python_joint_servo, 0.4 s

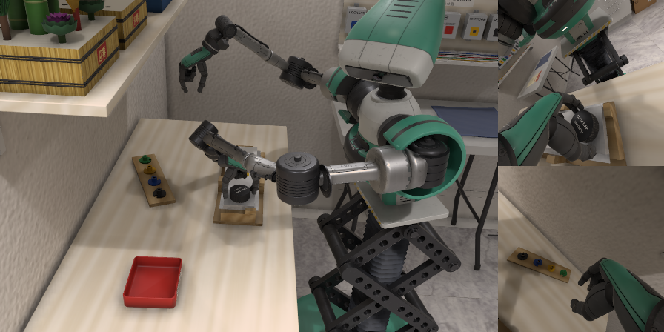R joints 68 67 -28 100 69 -89 20, 542 -380 274, 1 1 -100, 100 1 1, 17, tips 15 24 124, 15 68 126, 6 43 74, -10 40 66, -21 39 60. L joints 93 6 -91 66 122 -95 -105, 426 -62 81, 0 -2 -100, 97 24 0, 70, tips 15 -4 124, 24 -89 126, 6 -89 126, -10 -40 66, -21 -39 59. Torso joints 230. Base. Camera 613 1098 864, -15 -85 -51, -99 15 4
right.servo_j([1.184, 1.166, -0.496, 1.739, 1.204, -1.554, 0.345])
right.gripper.move(0.017)
right.move_thumb(0.015, 0.024, 0.124)
right.move_index(0.015, 0.068, 0.126)
right.move_middle(0.006, 0.043, 0.074)
right.move_ring(-0.010, 0.040, 0.066)
right.move_little(-0.021, 0.039, 0.060)
left.servo_j([1.623, 0.102, -1.596, 1.152, 2.133, -1.665, -1.841])
left.gripper.move(0.070)
left.move_thumb(0.015, -0.004, 0.124)
left.move_index(0.024, -0.089, 0.126)
left.move_middle(0.006, -0.089, 0.126)
left.move_ring(-0.010, -0.040, 0.066)
left.move_little(-0.021, -0.039, 0.059)
torso.move(0.230)
base.move(0.000, 0.000, 0.000)

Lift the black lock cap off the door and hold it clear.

right.servo_j([1.186, 1.165, -0.496, 1.739, 1.204, -1.555, 0.345])
right.move_index(0.015, 0.069, 0.126)
right.move_ring(-0.010, 0.041, 0.066)
left.servo_j([1.658, -0.067, -1.656, 0.992, 2.063, -1.891, -2.237])
left.gripper.move(0.055)
left.move_thumb(0.015, -0.013, 0.124)
left.move_index(0.024, -0.083, 0.126)
left.move_middle(0.006, -0.080, 0.126)
left.move_little(-0.021, -0.040, 0.059)
